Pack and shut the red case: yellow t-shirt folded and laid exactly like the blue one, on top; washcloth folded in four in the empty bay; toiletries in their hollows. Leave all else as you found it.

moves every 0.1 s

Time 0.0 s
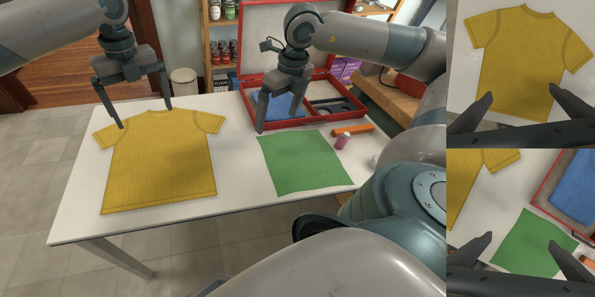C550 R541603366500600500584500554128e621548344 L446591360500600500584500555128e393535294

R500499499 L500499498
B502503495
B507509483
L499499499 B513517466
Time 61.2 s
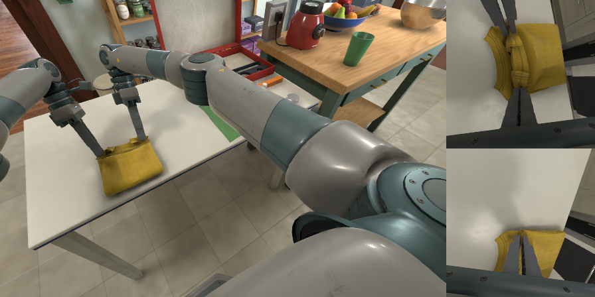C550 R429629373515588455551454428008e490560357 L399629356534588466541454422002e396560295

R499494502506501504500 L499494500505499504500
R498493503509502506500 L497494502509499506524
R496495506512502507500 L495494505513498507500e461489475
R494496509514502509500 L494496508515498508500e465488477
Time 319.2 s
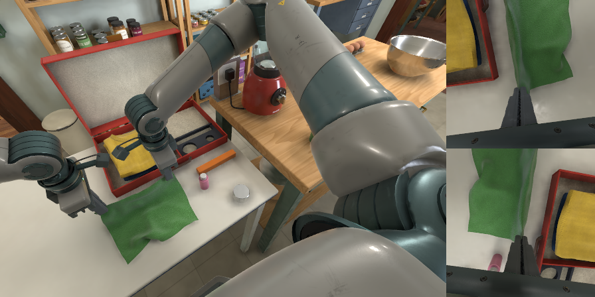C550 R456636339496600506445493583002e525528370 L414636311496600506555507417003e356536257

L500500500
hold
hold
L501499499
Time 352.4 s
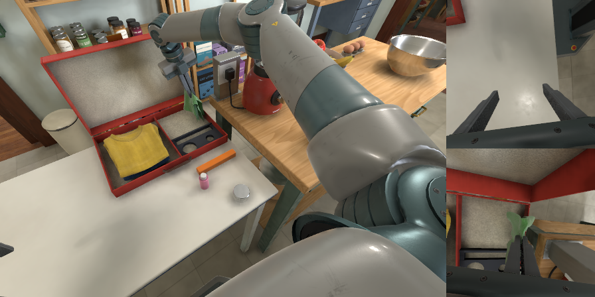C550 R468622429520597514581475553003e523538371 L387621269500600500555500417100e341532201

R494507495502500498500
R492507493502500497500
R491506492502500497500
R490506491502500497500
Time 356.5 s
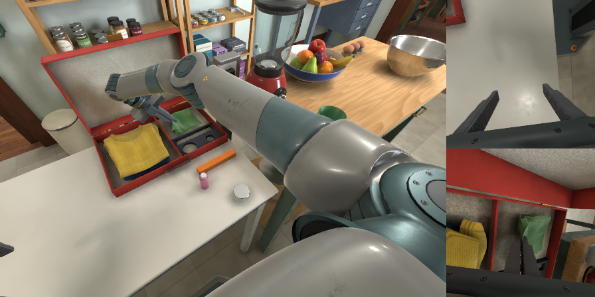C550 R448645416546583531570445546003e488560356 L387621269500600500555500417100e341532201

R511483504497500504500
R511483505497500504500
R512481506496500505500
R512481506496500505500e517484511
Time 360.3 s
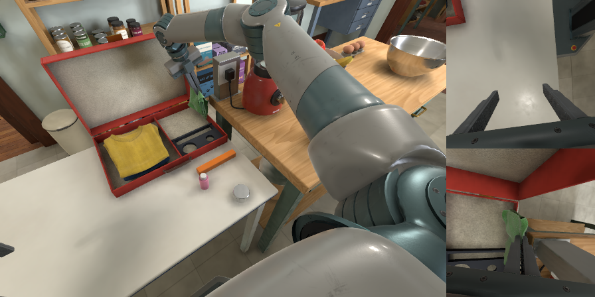C550 R475621434526595517579469553003e525539372 L387621269500600500555500417100e341532201

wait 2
R500501498
R500503497
R499506496
R498507496
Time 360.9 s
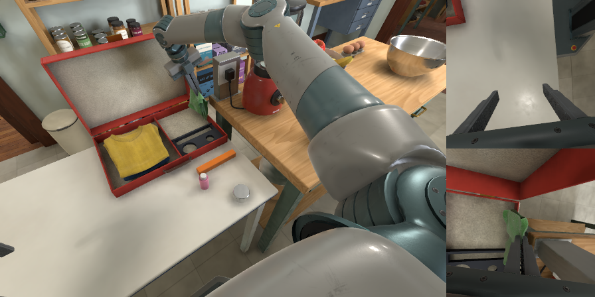C550 R475622433526595517579469553003e525540372 L387621269500600500555500417100e341532201

R496507496
R495506495501500499500
R494506494
R493506493501500498500
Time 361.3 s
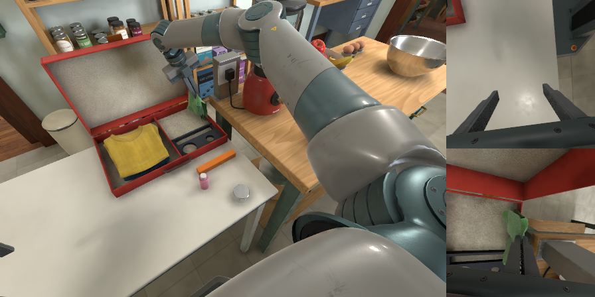C550 R473625432526595518579468553003e523541371 L387621269500600500555500417100e341532201

R492506493501500498500
R491505492
R490506492502500498500
R490506492502500498500
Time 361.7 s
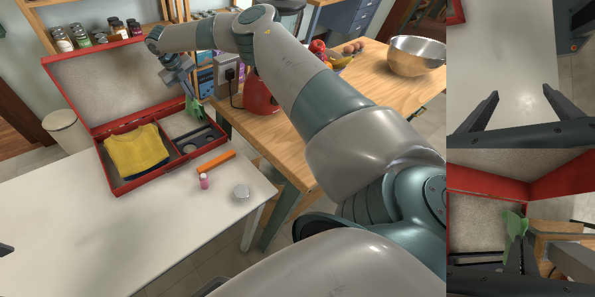C550 R470627430529594519578466552003e520542371 L387621269500600500555500417100e341532201

R490507492502500498500
R490506491502500498500
R490507491502500498500
R490507491502500497500
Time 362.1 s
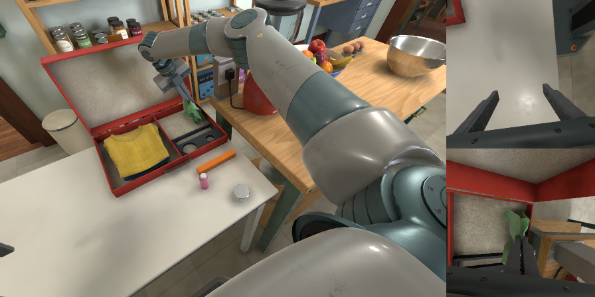C550 R466629427531593521577462551003e516544370 L387621269500600500555500417100e341532201

R489508491502500497500
R489509491502500496500
R489510491503500496500
R489512491503500496500
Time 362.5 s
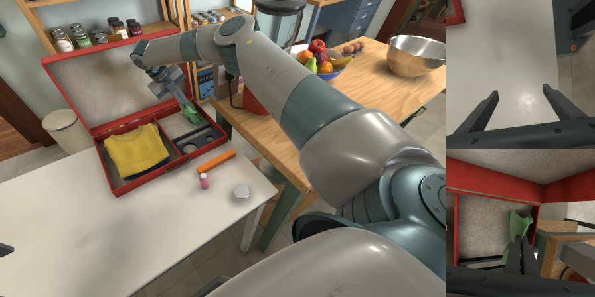C550 R462632425535591523576458550003e510546368 L387621269500600500555500417100e341532201

R489512491503500496500
R489513491503500496500
R489513491503500496500
R489514491504500496500e471514488
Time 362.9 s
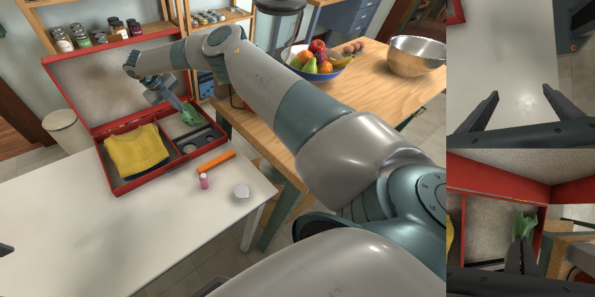C550 R459636422539589525574454549003e504550365 L387621269500600500555500417100e341531201

R489514491503500496500
R488514491503500496500
R489513491503500496500
R490513491504500496500
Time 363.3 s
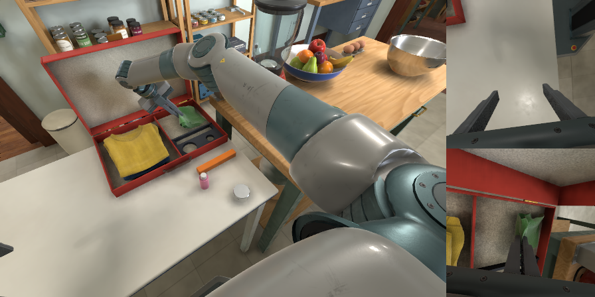C549 R454641419543585529571448547003e496553362 L387621269500600500555500417100e341531201

R491512492503500496500
R491511492503500496500 L502499500
R491510492
R492510492502499497500
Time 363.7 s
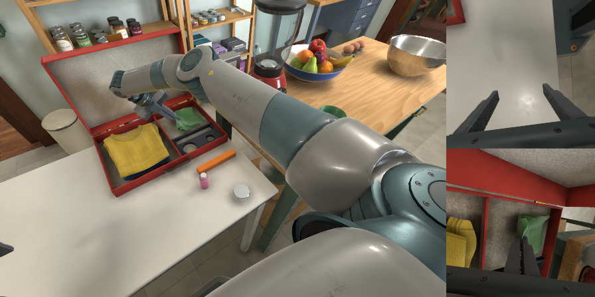C549 R451645417547583531569444546003e490558358 L387621269500600500555500417100e341531201

R493508493502500497500
R493508493502500497500
R493507493502500498500
R494506494502500498500
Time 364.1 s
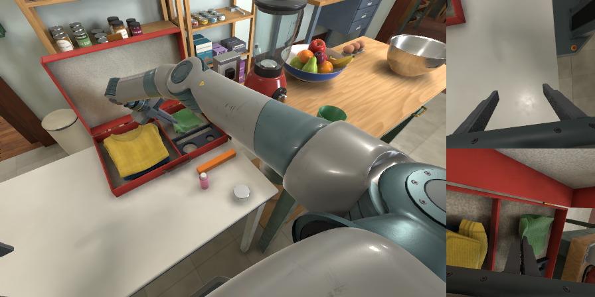C549 R448648415549581532567441545003e485562353 L387621269500600500555500417100e341531201

R497503496
R499502497
hold
hold
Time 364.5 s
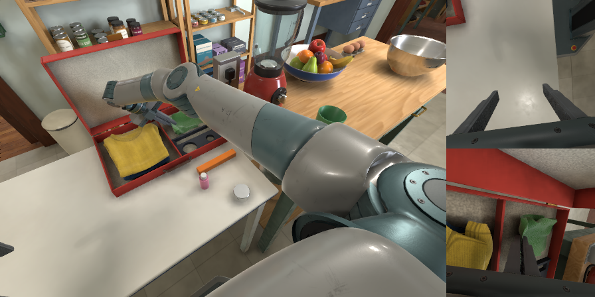C549 R447649415550580533567440544003e482564351 L387621269500600500555500417100e341531201

hold
hold
hold
R503499499
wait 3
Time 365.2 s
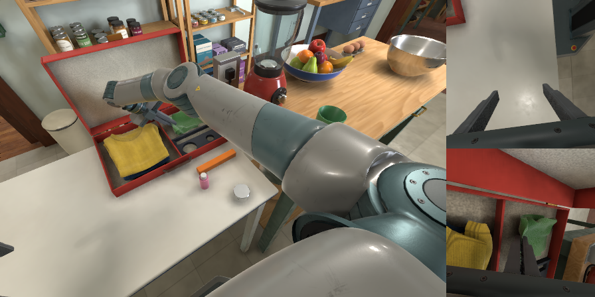C549 R447649415550580533567440544003e483564351 L387621269500600500555500417100e341531201

R502498499500500500514
hold
hold
R502498499
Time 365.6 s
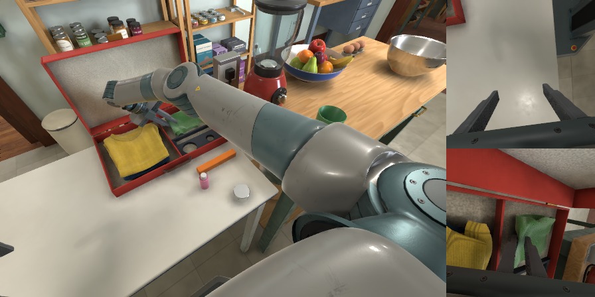C549 R447649415550580533567440544017e482564351 L387621269500600500555500417100e341531201

R501495498
R499493497
R498490496
R497489495
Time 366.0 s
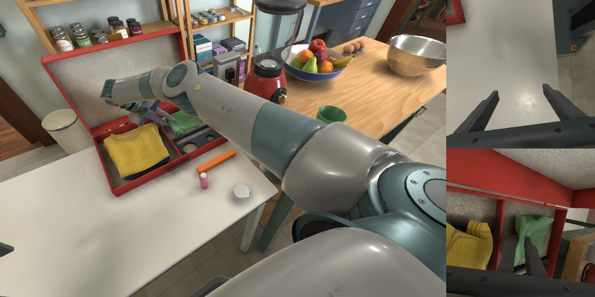C549 R447647414550580533567440544017e482563351 L387621269500600500555500417100e341531201

R497488495
R496488495
R495487495500500501500
R494486494499500502503
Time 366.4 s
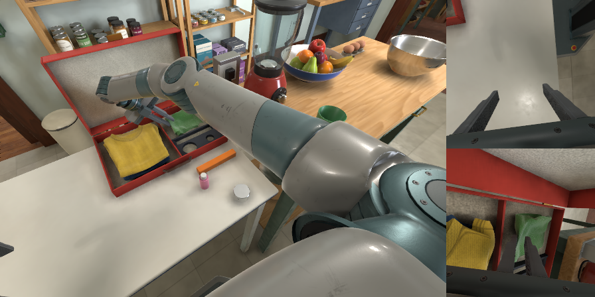C549 R444643413550580533567440544018e482561351 L387621269500600500555500417100e341531201

R494485493
R494485493498500503500
R495485493
R496484495498500503503
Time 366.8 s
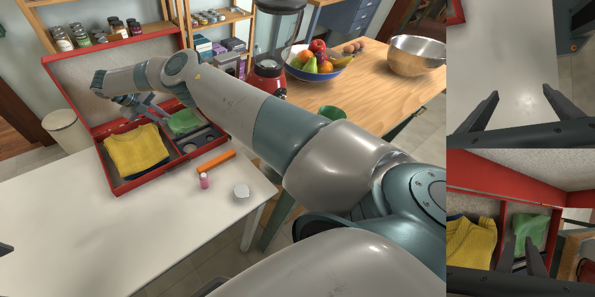C549 R442639411548582532568442545020e482558352 L387621269500600500555500417100e341531201

R498485496496500505500e506487505
R500485498495500507503e511483509
R502484498494500509500
R504483498494500510504
